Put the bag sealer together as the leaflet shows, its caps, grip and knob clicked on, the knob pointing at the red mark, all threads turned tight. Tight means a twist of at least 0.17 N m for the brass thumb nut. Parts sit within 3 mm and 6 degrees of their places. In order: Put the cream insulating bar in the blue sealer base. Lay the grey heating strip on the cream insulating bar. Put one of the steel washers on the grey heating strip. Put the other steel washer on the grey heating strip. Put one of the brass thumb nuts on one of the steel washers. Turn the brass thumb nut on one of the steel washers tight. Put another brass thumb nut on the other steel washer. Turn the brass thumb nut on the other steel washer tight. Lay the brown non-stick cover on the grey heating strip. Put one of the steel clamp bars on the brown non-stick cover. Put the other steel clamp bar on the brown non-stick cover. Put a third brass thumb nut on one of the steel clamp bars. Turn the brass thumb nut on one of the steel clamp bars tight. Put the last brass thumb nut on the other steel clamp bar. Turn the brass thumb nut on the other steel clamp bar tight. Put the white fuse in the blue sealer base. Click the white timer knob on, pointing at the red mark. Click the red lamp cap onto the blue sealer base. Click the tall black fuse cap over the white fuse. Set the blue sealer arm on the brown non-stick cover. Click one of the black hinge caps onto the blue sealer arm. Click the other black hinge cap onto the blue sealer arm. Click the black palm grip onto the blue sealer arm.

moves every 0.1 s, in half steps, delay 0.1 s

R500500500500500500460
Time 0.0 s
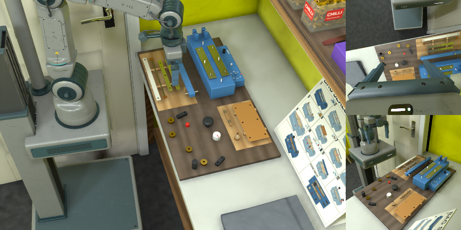C550 R502771525499600500481500598110e416694530

R497508509500506500460
R492520526500516500460
R485536549500528500460
R476552569500542500473
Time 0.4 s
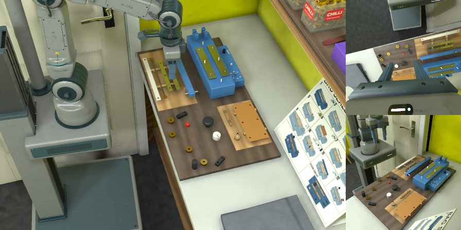C550 R501774528499600500489500599040e416694530

R472562581500548500500
R470566583500550500500
R472566583502550499500
R474568580502550499500
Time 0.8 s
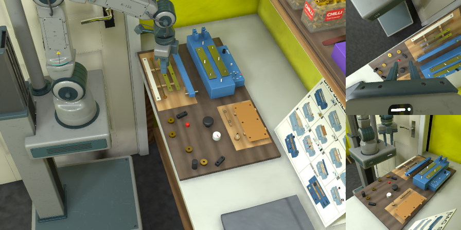C550 R495787545499600499523501597028e415694531

R473568578502548499500
R473570578500548500500
R473572578500548500500
R475572578502546499500
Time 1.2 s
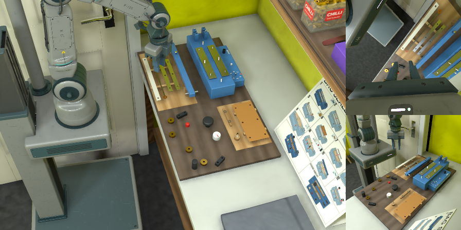C550 R489802561499600499555501584028e420695533

R474574576502546499500
R474574574502546499500
R476576575502546499500
R476576573500544500500
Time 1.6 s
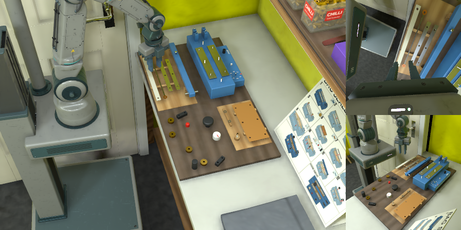C550 R483818577500600500579500561028e432696538

R477574571501544502500
R477572566502542499500
R481560552502532499500
R488542533502520499500
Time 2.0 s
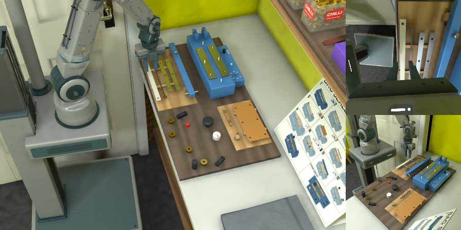C550 R478833591499600500594501535028e445702549

R495522516502510499500
R499508504
hold
R500500500500500500500
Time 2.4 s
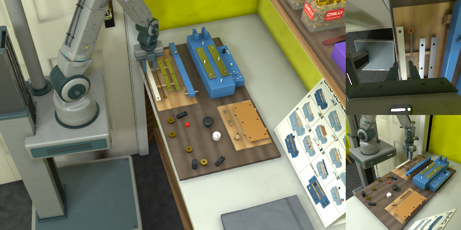C550 R477838594499600500596501529028e449705555

R500500500
hold
R499500498
R497502499498500501500
R497510499
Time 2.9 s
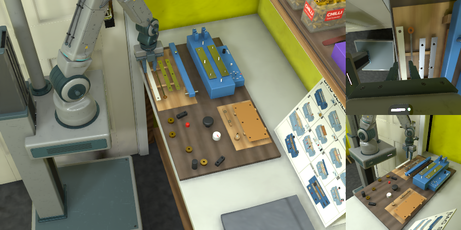C550 R477838594499600500596501529028e449705555

R497520499
R497522499
R500518500
R500510500
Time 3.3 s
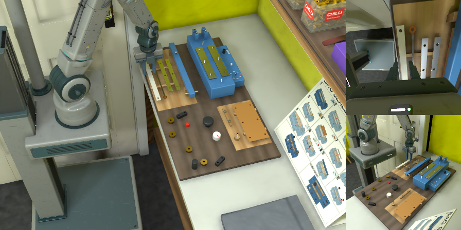C550 R477841594499600499596501529028e451706557

hold
hold
hold
R500500500500500500472
hold
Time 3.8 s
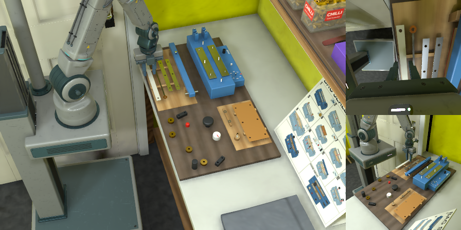C550 R477842594499600499596501528028e452707558

hold
hold
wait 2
R511480501
R525460505
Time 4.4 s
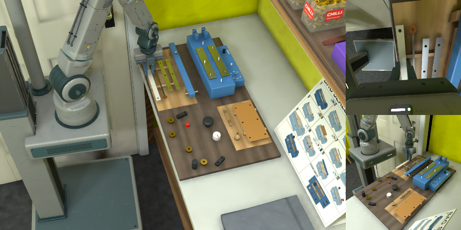C550 R477842594499600499596501529017e452707558

R553446508
R578444514
R594444518
R596444517
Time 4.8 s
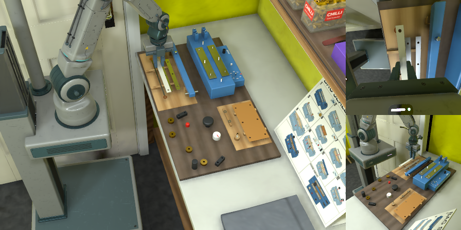C550 R489831597499600499596501529017e451705554

R599448518
R600452518
R601456520
R603460519
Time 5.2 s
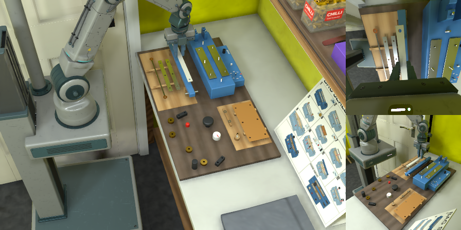C550 R510820601499600499596502529017e457708553

R607470520e558538509
R606484520e563548513
R592512516e561552518
R569538513499500498500e553552521
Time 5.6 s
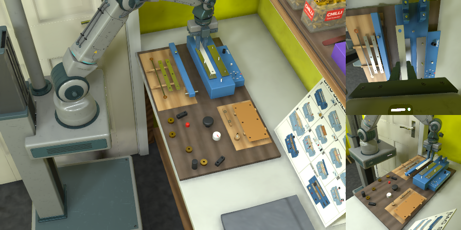C550 R532815605498600499596502528017e468716556

R540548508
R513540502
R500520500
hold
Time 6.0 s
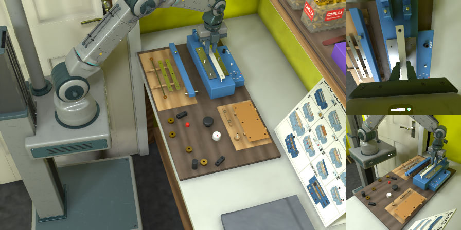C550 R539824606499600499596501528017e477724559

R500502500
hold
hold
R499498503
R499500503
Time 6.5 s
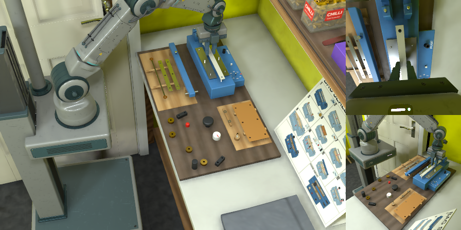C550 R539824606499600499596501528017e477724559

R499504503
R500508500
R500508500
R500506500
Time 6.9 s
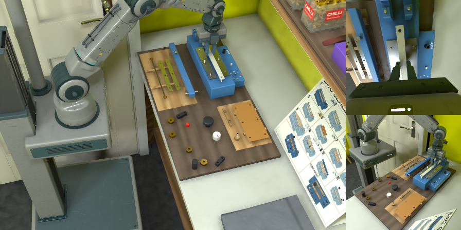C550 R538825607499600499596501528017e477725560

hold
R500504500
R499508498
R499514498
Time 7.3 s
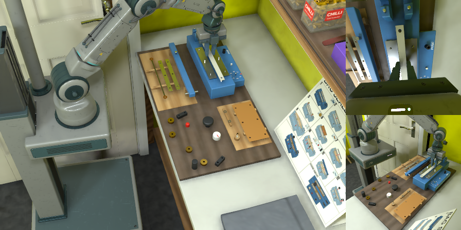C550 R538826607499600499596501528017e477725560

R500514500
R500510500
hold
hold
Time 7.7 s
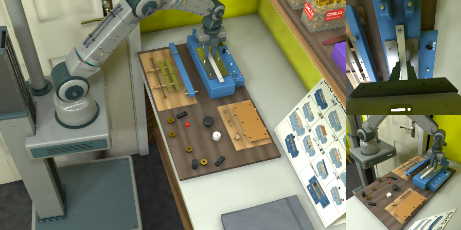C550 R538829607499600499596501528017e478726560

hold
R500500500501498502510
R500500500501498502508
R500500500500500500500
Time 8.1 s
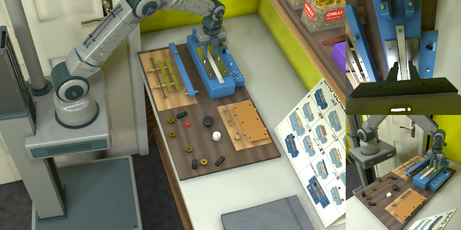C550 R538829607499600499596502529027e478726560

hold
hold
hold
R491486499
R475472495
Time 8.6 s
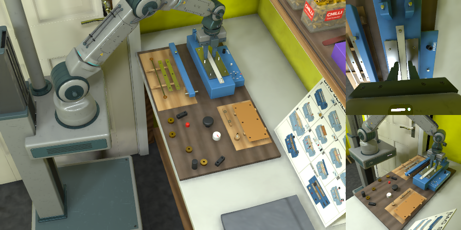C550 R538829607499600499596501529025e478726560

R444470489
R415478484
R398488483
R395498482
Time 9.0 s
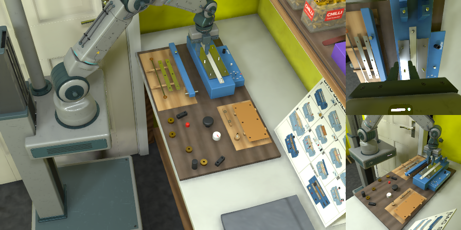C550 R528824605499600499596501529025e470718558

R397514481
R401526482500502500500
R403536481e465478490
R404540483
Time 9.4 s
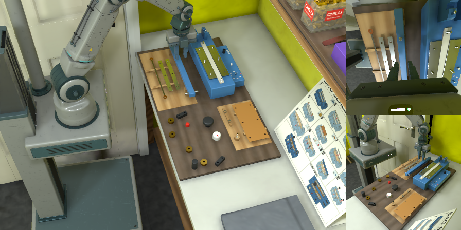C550 R507826601500600499596501528025e458709555

R410544483
R420542486
R444536489
R468526493
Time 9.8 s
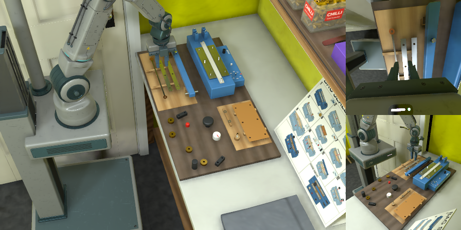C550 R488835597500600499596500528025e453707556

R487514498
hold
hold
hold
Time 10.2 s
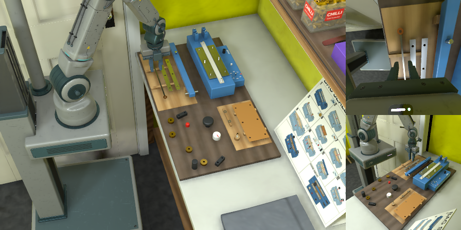C550 R484838596500600499596501528025e453707557

R500500500500500500489
hold
R500502500
R500512500
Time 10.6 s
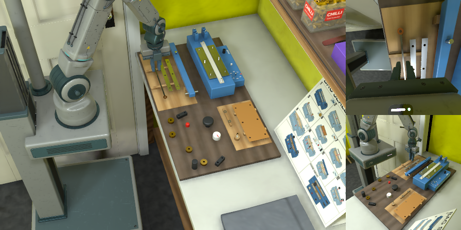C550 R484838596500600499596501528014e453707557

R499522498
R499524498
R500516500
hold
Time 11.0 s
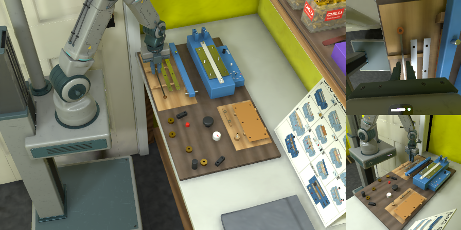C550 R484842596499600499596501528014e455709559

R500502500
hold
hold
R500500500500500500486
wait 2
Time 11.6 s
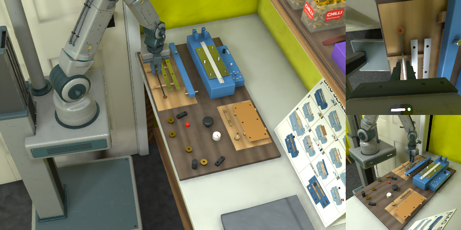C550 R483843596500600499596501528005e455709560

hold
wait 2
R509478501
R522456503
R551442509
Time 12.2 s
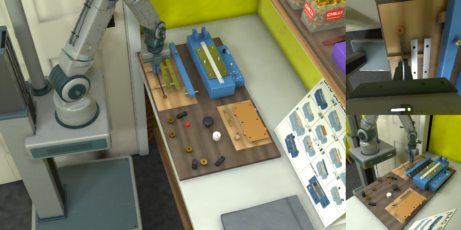C550 R484842596500600499596501528004e455709559

R578442514
R596442517
R600444516
R602448517
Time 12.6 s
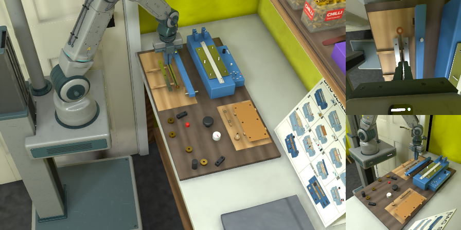C550 R498829599499600499596501528004e456708555

R603452519e546524498
R605458518500498500500e551530502
R605468518e554538510
R599498518
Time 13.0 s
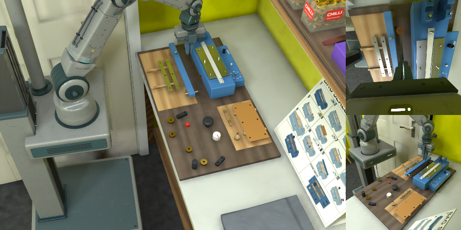C550 R520819603499600499596501529004e464712555

R585528516
R556542511
R529536505
R509520501
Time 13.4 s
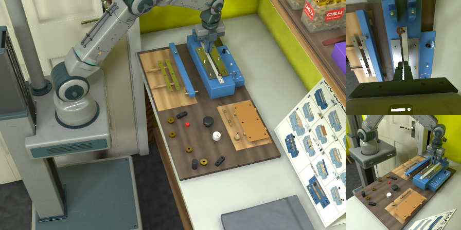C550 R537822607498600499596502529004e476723559

hold
hold
hold
R500504500
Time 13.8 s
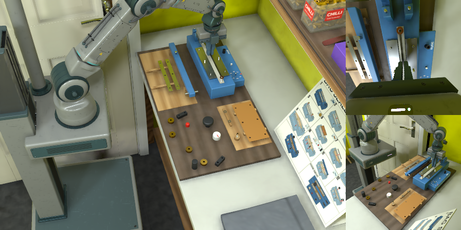C550 R538825607499600500596501529004e477725560

R500508500
R500508500
R500504500
R500504500
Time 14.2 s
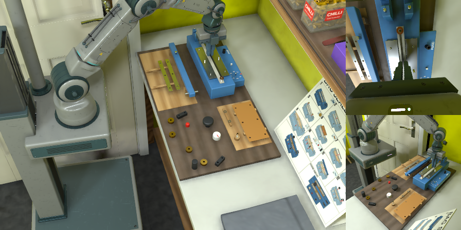C550 R538826607499600500596501529004e477725560

R500504500
R500508500
R499510498
R499510498
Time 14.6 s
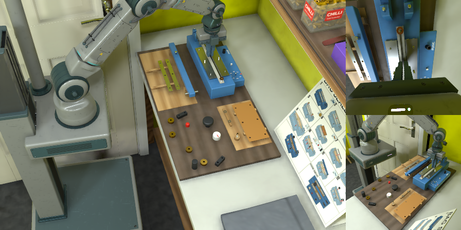C550 R539827607499600499596501529004e478725560

R500506500
hold
hold
hold
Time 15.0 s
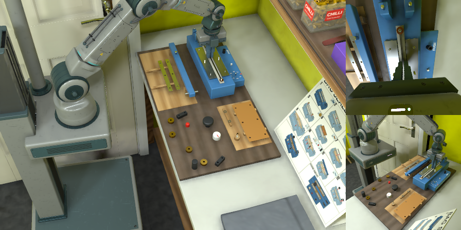C550 R538829607499600500596501529004e478726560

R500500500500500500510
R500500500500500500509
hold
hold
hold
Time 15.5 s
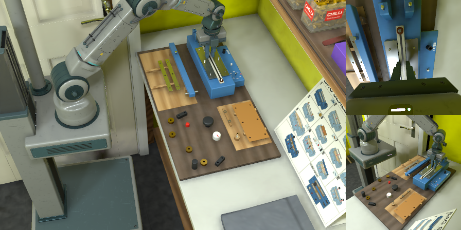C550 R538829607499600500596501529013e478726560

hold
R501480491
R504460480
R509446451
R514448422
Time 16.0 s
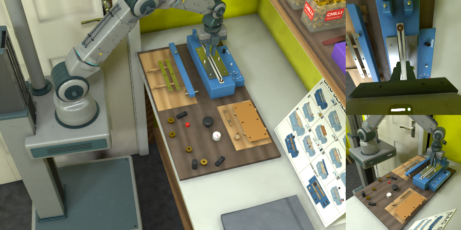C550 R539824604499600500596501529013e477724559

R520462401
R522480394
R521494392e500488443
R523502389
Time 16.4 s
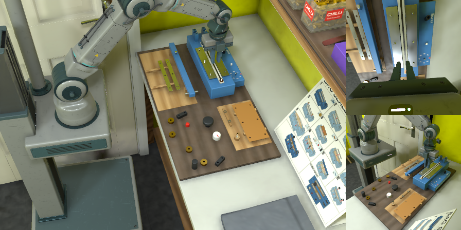C550 R544817584499600500596501529013e474718549

R521514392500502500500
R521530396
R520548405
R519562412
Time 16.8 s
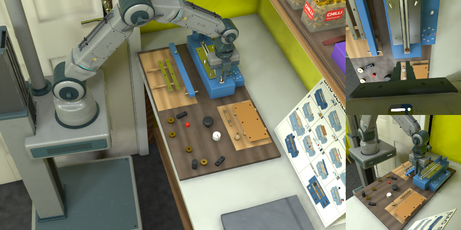C550 R548821562499600500596501528013e476718538

R516570421
R514572432
R510556453
R506538473500500500500
